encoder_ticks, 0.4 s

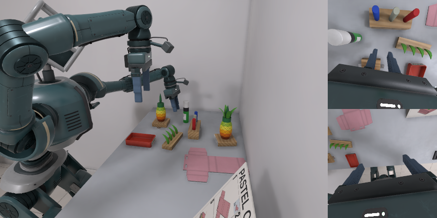R joints 147 24 -115 85 -40 98 -126, 403 -106 358, 0 0 -100, 0 -100 0, 110. L joints 66 67 -49 101 82 -98 11, 477 373 125, 21 -7 -97, -31 -95 0, 29. Torso joints 254. Base. Camera 540 -717 535, -11 93 -35, 99 11 -3
3717,2316,745,3014,1591,3166,609,110,2797,2814,1496,3203,2977,938,2177,29,254,0,0,2048

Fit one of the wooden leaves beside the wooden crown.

3718,2317,745,3015,1592,3165,610,110,2797,2814,1496,3203,2977,938,2177,29,254,-26,-55,2049
